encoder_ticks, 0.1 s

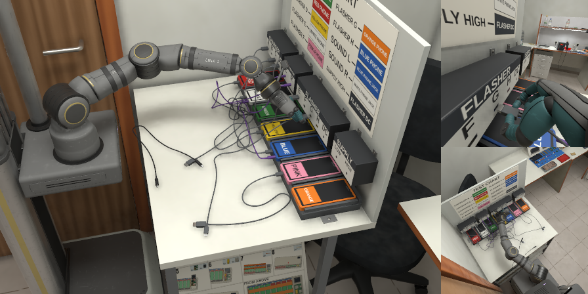R joints -29 75 -74 55 34 40 98, 727 -112 922, 65 -3 -76, -1 -100 3, 6, tips 16 26 91, 15 50 92, 5 38 52. Torso joints 487. Base. Camera 254 -1139 1760, 16 74 -65, 97 -22 -1
1720,2907,1206,2677,2436,2506,3162,6,16,26,91,15,50,92,5,38,52,487,0,0,2048

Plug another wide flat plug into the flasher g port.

1720,2907,1206,2678,2436,2506,3163,0,16,34,87,16,42,87,5,38,52,487,0,0,2048
